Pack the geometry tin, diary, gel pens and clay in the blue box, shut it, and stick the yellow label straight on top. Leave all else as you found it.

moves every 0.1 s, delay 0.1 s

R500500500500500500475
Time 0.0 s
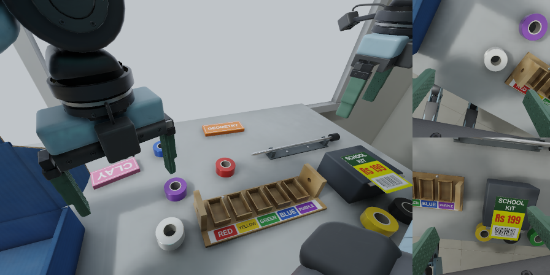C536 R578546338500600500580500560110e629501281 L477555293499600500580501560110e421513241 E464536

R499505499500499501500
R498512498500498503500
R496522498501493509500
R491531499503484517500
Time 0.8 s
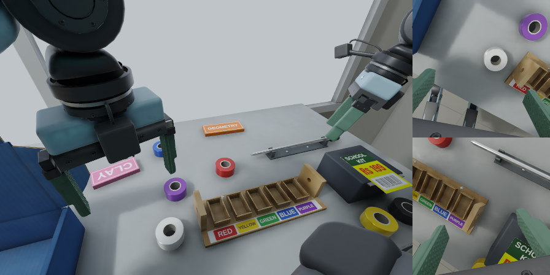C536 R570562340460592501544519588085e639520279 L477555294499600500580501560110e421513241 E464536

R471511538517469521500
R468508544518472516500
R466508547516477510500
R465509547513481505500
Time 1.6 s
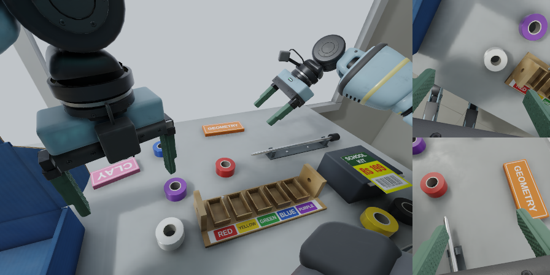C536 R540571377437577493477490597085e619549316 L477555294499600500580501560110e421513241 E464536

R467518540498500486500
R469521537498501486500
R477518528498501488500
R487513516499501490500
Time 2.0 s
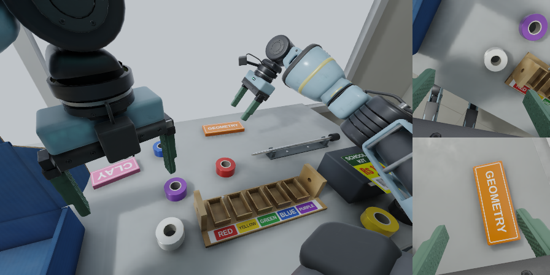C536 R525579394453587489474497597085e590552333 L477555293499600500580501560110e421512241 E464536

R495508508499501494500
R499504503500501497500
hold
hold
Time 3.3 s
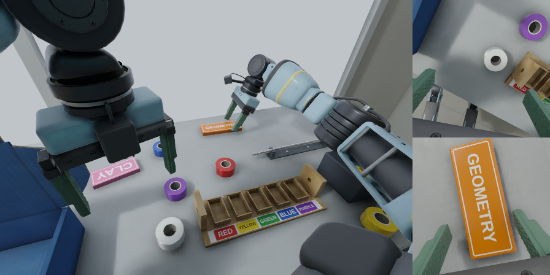C536 R522595398459591489475500597077e577556335 L477555293499600500580501560110e421513241 E464536

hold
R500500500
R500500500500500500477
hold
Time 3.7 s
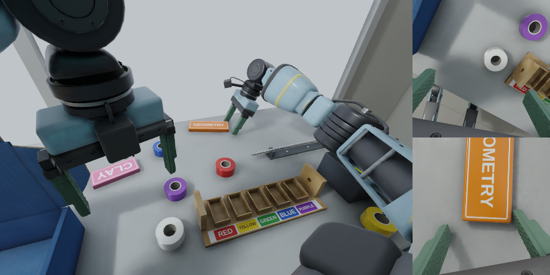C536 R522597398459591489475500597077e577557335 L477555293499600500580501560110e421513241 E464536

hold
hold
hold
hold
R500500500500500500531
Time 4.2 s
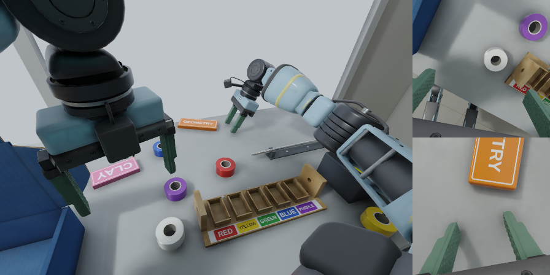C536 R522598398459591489475500597054e577557335 L477555293499600500580501560110e421513241 E464536

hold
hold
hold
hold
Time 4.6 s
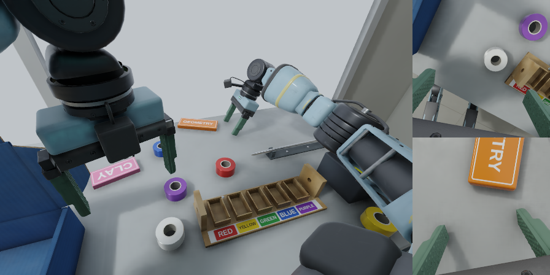C536 R522598398459591489475500597085e577557335 L477555293499600500580501560110e421513241 E464536

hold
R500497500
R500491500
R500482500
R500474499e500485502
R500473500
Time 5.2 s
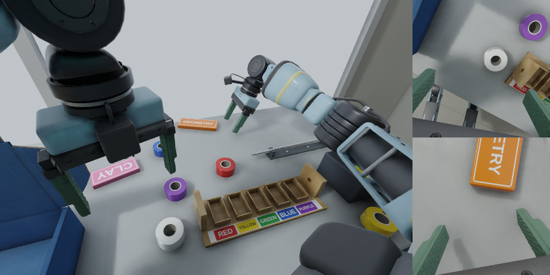C536 R522593398459591489475500597085e577556335 L477555293499600500580501560110e421513241 E464536

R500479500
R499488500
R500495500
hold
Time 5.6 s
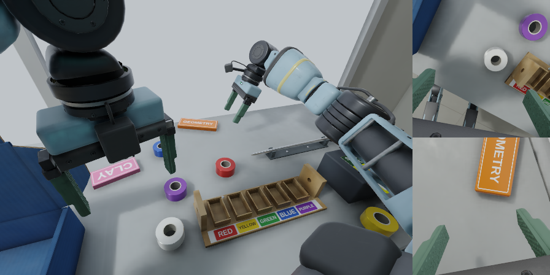C536 R522584399459591490475500597085e577551336 L477555294499600500580501560110e421513241 E464536

hold
R500500500
R496499501
R490498502500502500500
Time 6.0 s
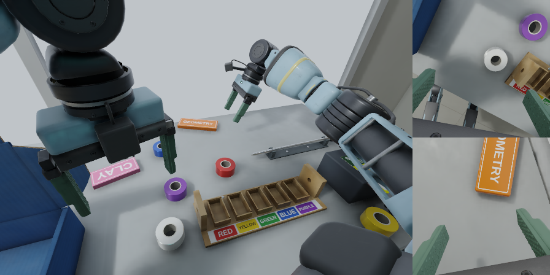C536 R522584399459591490475500597085e577551336 L477555294499600500580501560110e421513241 E464536

R479495504500507499500
R466492507499515497500
R458493508500520497500
R456499508501521500500
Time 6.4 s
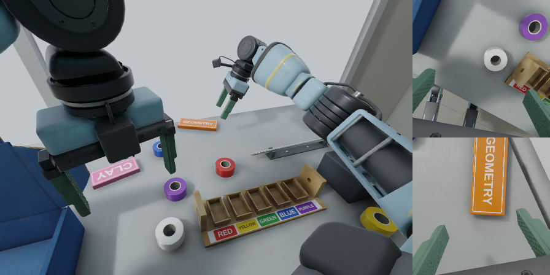C536 R510581401461592495490501600085e569549337 L477555293499600500580501560110e421513241 E464536

R464505507501517502500
R478509505500511503500
R490508503500505502500
R497504501
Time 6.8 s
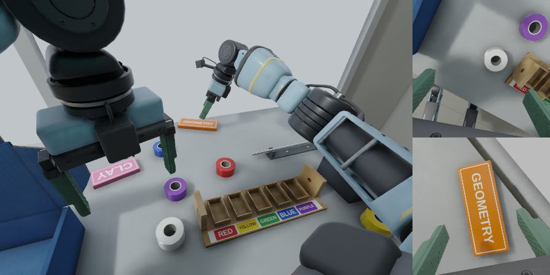C536 R497584403458591505513500599085e562550337 L477555294499600500580501560110e421513241 E464536

hold
hold
R501507500500500500492
R502516500
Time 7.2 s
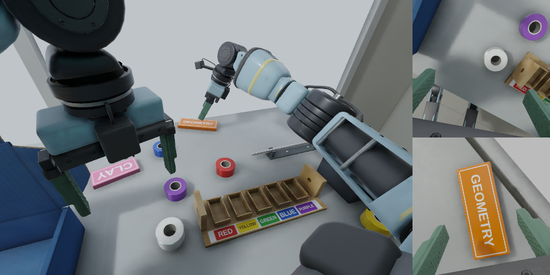C536 R496584403458591505513500599085e561550337 L477555294499600500580501560110e421513241 E464536

R503524501
R502527501
R501523500
R500516500
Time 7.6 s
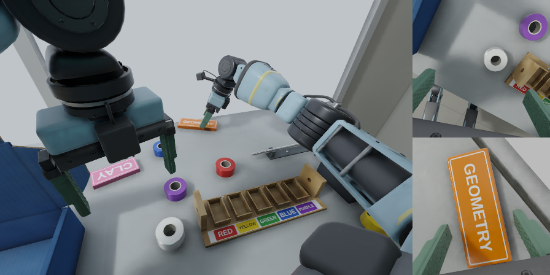C536 R497595403458591505513500599077e562555336 L477555293499600500580501560110e421513241 E464536

R500508500
hold
hold
R501500500500500500477
hold
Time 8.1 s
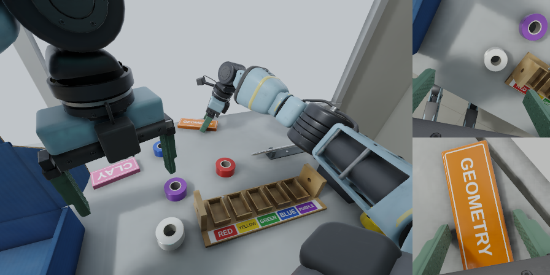C536 R497598403458591505513500599077e563557336 L477555294499600500580501560110e421513241 E464536

R500500500
hold
hold
hold
R500492500500500500495 L497503494500503499500
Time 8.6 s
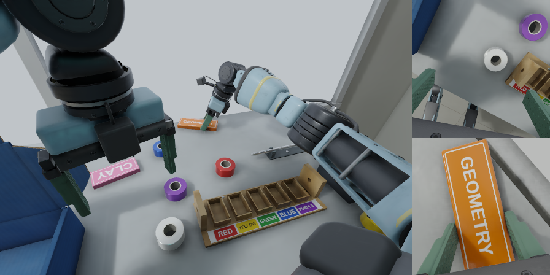C536 R497598403458591505513500599058e563557336 L477555294499600500580501560110e421513241 E464536

R500483499e502489501 L493507487501508497500
R499471497501499500500 L487511476503517494500
R499462493502497499500 L480513467504526491500
R500461480503493498500 L473510462506533489500
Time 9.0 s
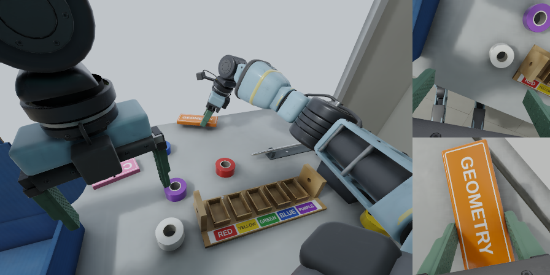C536 R497591402458591505512500599058e563554337 L474558288504600502587496548110e413516237 E464536

R500466465504490497500 L469504460509539488500
R503476453505488497500 L468498460512542490500e456530450
R505483446504487497500e536501495 L466492461513542492500e464526448
R508490444502486497500e533500494 L467486461514542494500e472523448
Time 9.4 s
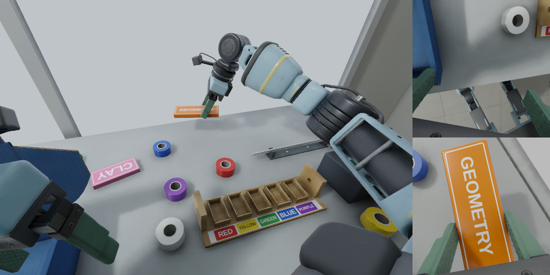C536 R498576389461592506498493600058e574551336 L462560270523597508597478492110e392530218 E464536

R509493443501485497500e529501493 L468483460516542496500
R509496442500485498500e526501493 L472481457517542498500
R509495441498485499500 L477478455517541499500
R509495441496485500500 L485477454515535500500
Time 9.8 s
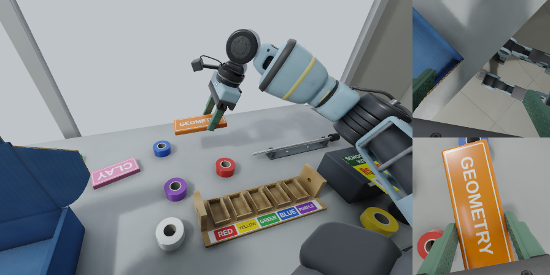C536 R502573364464593502477490597058e587551334 L448553253536593512570482431110e382539195 E464536

R507493441495486501500 L492479457513528501500
R503491441494487502500 L497485468508519501500
R499489442493488502500 L500490480504511501500
R497488446494490502500e501496500 L501495491
